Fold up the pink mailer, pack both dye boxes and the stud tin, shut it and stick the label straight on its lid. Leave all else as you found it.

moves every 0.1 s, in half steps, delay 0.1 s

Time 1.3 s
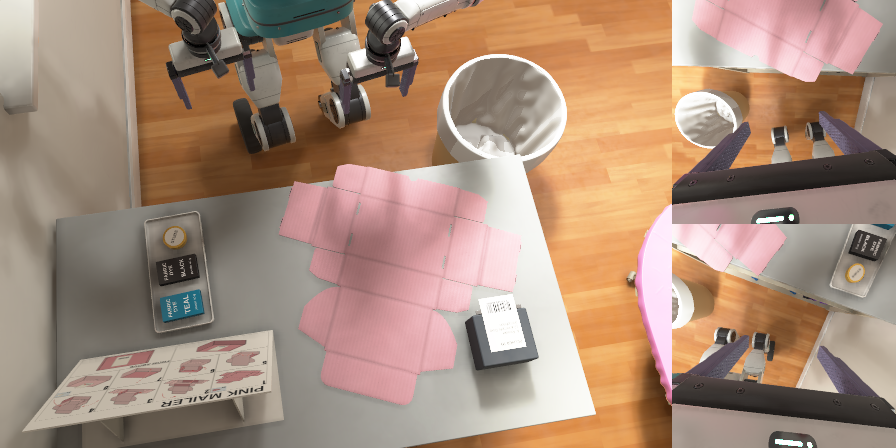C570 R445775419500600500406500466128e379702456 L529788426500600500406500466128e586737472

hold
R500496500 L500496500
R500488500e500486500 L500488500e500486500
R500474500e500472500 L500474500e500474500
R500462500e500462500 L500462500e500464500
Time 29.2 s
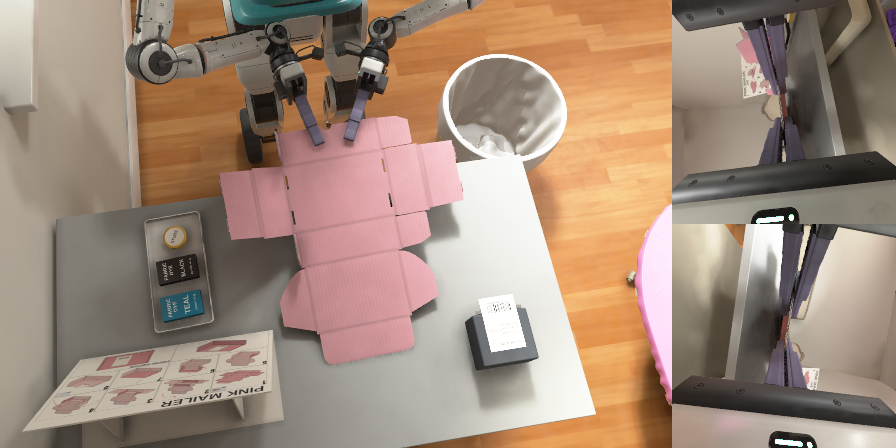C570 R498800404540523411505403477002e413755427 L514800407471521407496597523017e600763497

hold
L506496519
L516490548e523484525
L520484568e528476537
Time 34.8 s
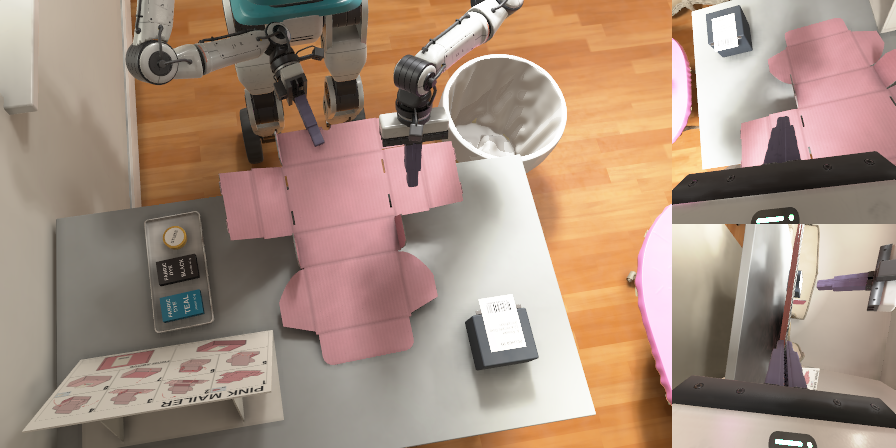C570 R498800404540523411505403477002e413755427 L550788379510591460401505486000e588742459

L545536620491472514500
L544544616487474512500
L541548600478486506500
L535548576466506495500
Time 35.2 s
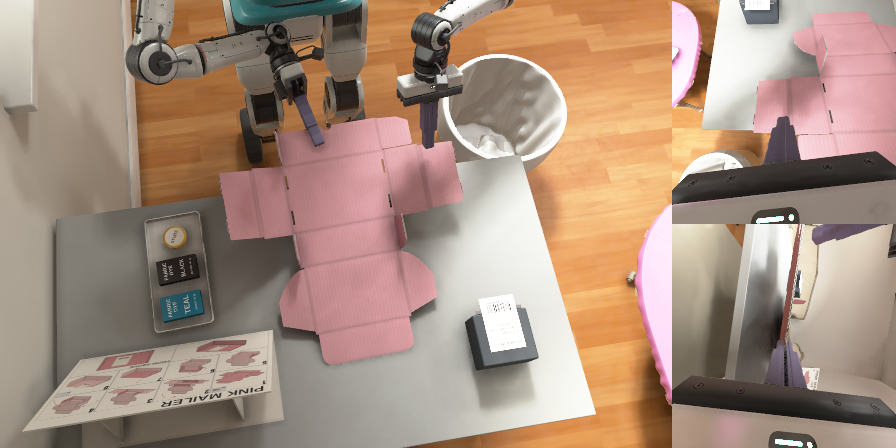C570 R498800404540523411505403477002e413755427 L560796404510587453405495469000e606747484

L528548547461520486500
L522550515463526482500
L518540484468526483500
L514514453478518490500e500498506
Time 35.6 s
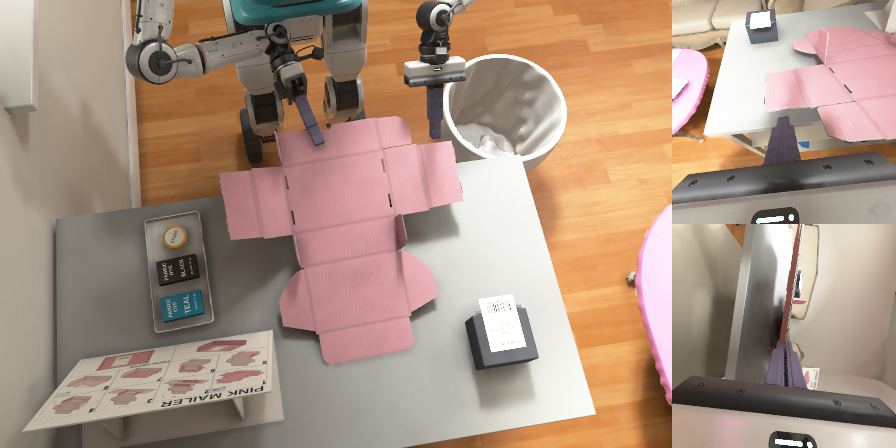C570 R498800404540523411505403477002e413755427 L566807412509570429401498485000e614744509

L508472440483516496500
L498422446483522499500
L481394458484528500500
L458390462493534501500
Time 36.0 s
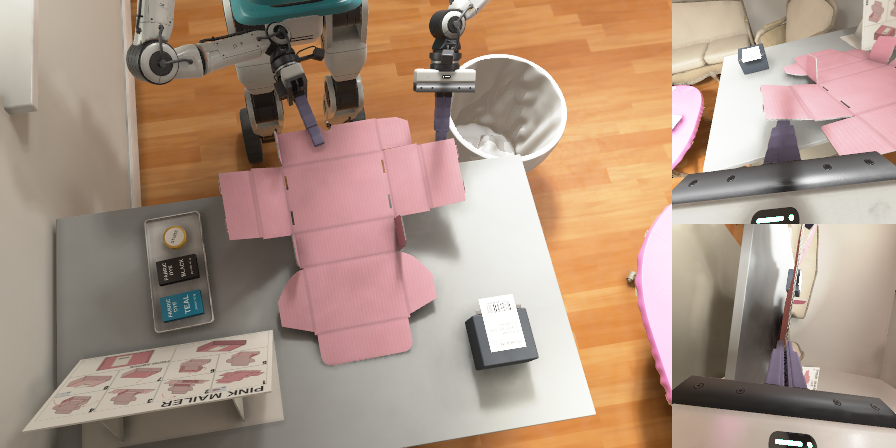C570 R498800403539522411503403477002e413755427 L566797401499559419400500501000e615741510

L439400461504534499500
L420418461516530497500
L402438464523522496500
R500500500500498503500 L391458468529512493500e453508360
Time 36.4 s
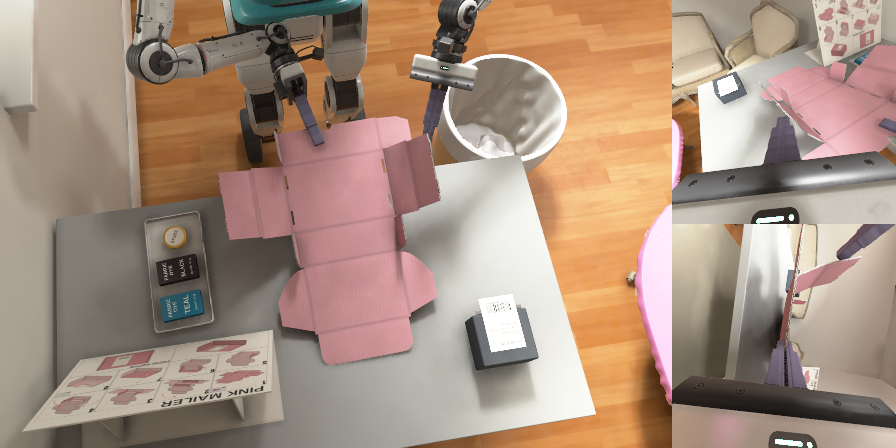C570 R498800404539522411503403477002e413756427 L552777392481564425403500524000e616734501

L423476491527502495500
L502494533523490499500
L554514561525484510500
L553532568533484525500
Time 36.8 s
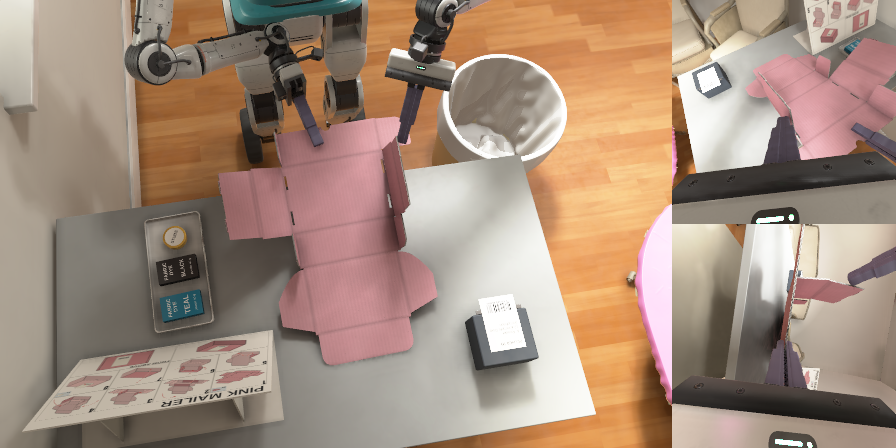C570 R498800404540523411505403477002e413755427 L543773394484578439403497523000e610734482

L535550560541486531500
L529568551545484530500
L530582549546482531500
L530588549543482534500
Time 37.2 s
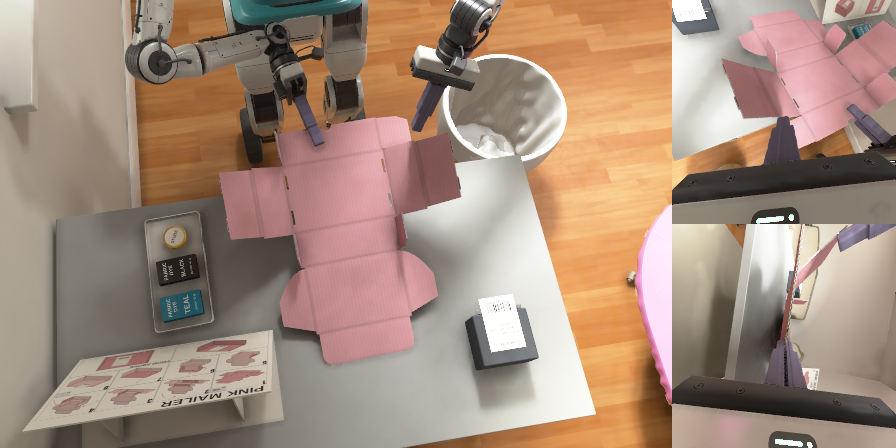C570 R498800404540523411505403477002e413755427 L551785407471588463405471505000e615732492

L520588544536484535500
L501584537528488534500
L477560523518492527500
L454518506509496513500e492514485
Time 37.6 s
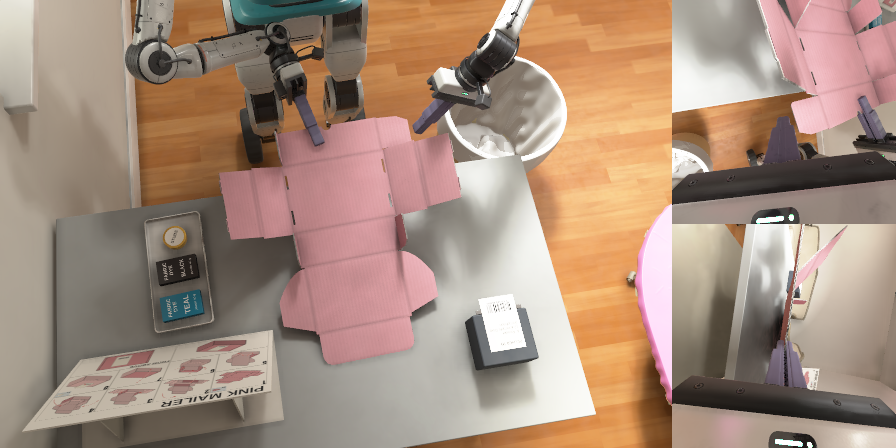C570 R498800404540523411505403477002e413755427 L554804416451585481416448485000e615736498

R500500500 L448476493503498503500e494500476
L458442486
L453426483500502497500
L446432481502502487500
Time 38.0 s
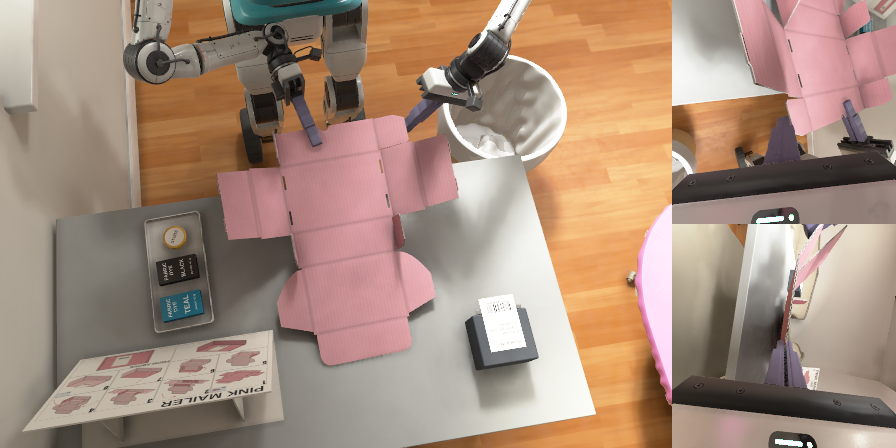C570 R497800404540523411505403477002e412755427 L544797414449584482418446482000e614737494

L445448477506502473500
L439468479510502457500
L437488483510500448500
L436508488509500450500
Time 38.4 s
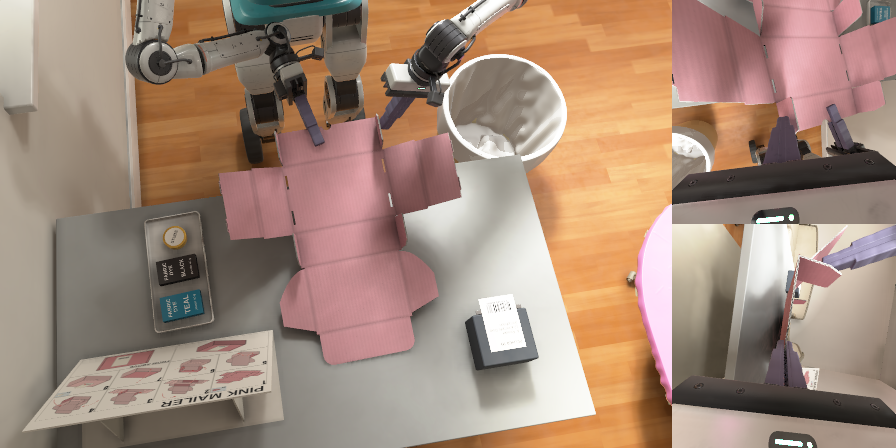C570 R498800404540522411504403477002e413755427 L532788410471595488407469481000e606735475

L438532493508500458500
L448554501505500469500e418504434
L464552505503500482500
L483528505
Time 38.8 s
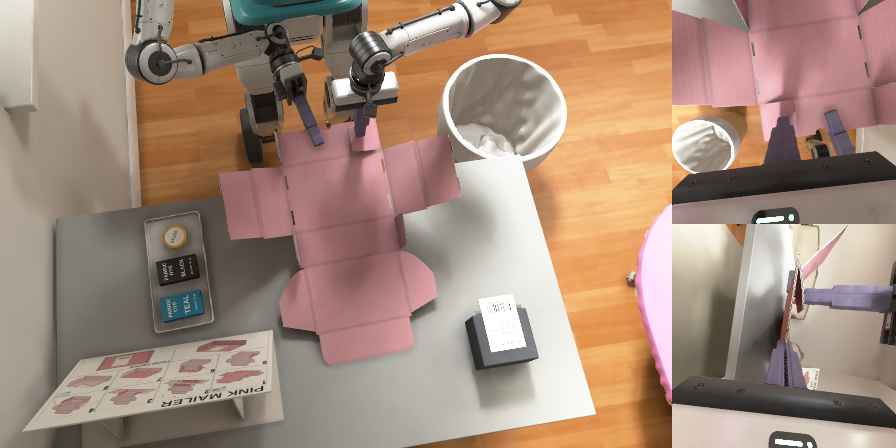C570 R498800404540523411505403477002e413755427 L519796409500600493402499480000e585734453

hold
hold
hold
hold
L514460495500500503540
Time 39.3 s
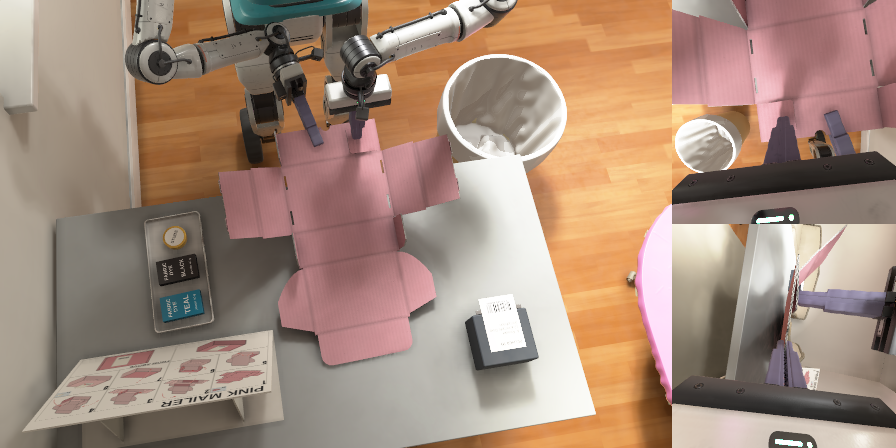C570 R498801404539524411506403477002e413755427 L519798409502600493402501480000e582735451

L528420486500502503540
L526408472499512501540
L514418458496524498540
L514448450495538497540
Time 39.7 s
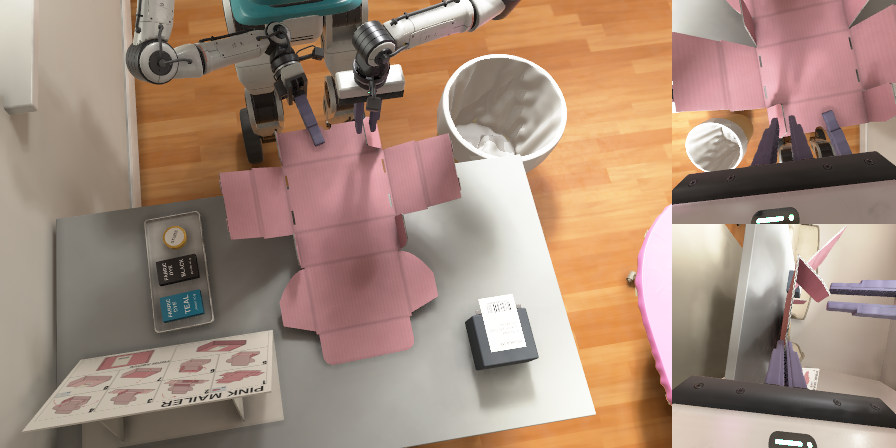C570 R498800404540523411505403477002e413755427 L523782405501600492401500486030e585728451

R499508499503500500500 L522480446493550495540
R500546497514500504500 L530502441493554493529
R502584496531500508500 L532514437494556490500
R499584493546500510500e488484492 L530524434494556490500
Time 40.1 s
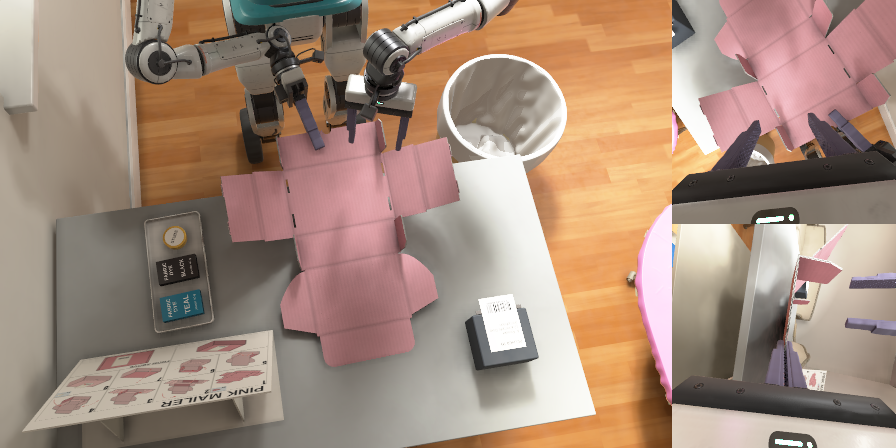C570 R498807403539530413507405470002e412756428 L528778392501599487403504523088e584723450

R499562493557500513500e483460478 L531530432494554487500
R501540492563500514500e480444472 L531536432494554484500
R501528492564500515500e486436469 L530540431494556484500
R501516489564500515500e496430469 L527548434495556486500
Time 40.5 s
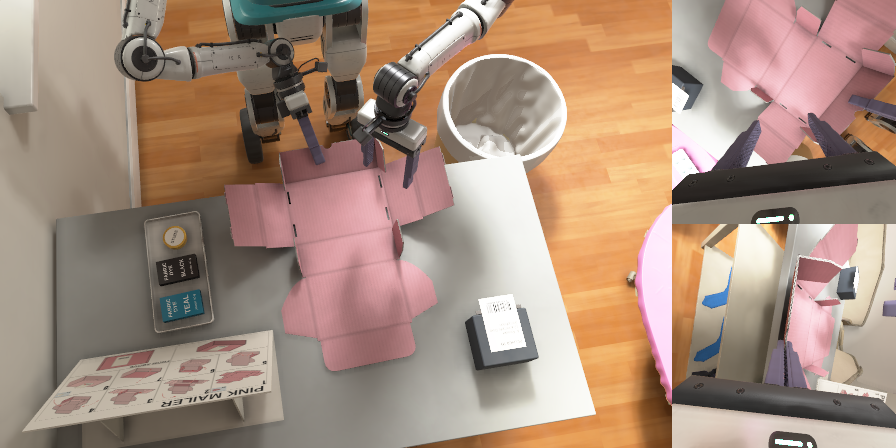C570 R498819401535566434514426434002e409749424 L535785377505598482422515561088e580723447

R501510489564502515500e505432472 L527554436497556487500
R501504486561502515500e512454481 L524560439498556489500
R501502486561502515500e525472486 L520564445499554490500
R501502489563502517500e542482487 L516572451499550490500
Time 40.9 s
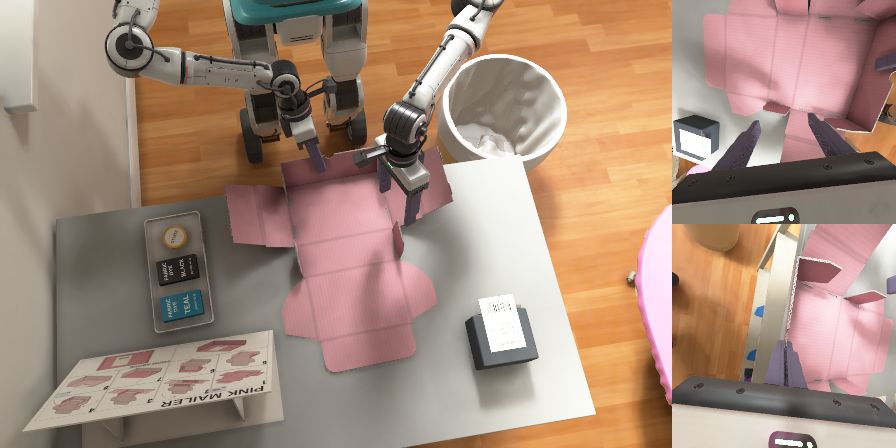C570 R499820397528592472519466408003e408736419 L541797364506598479456521587088e573726444

R502502490559502515500 L512578460499542493500
R501504499536500508500 L507578475499524496500
R500504506511500504500 L502574487
L497562503
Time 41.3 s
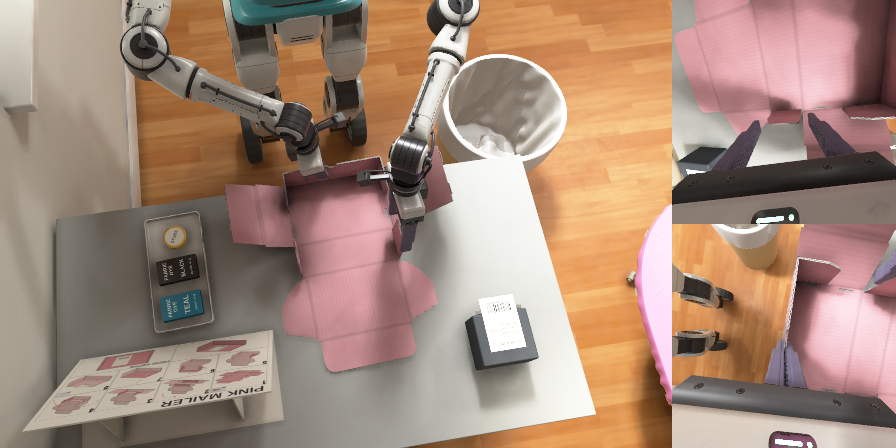C570 R500819395521598504520499402002e417734417 L544814356505597478480522595088e562732442

L495544515500500500500
L496506525507500502500
L492472539514500504500
L489458547520500504500e526474499
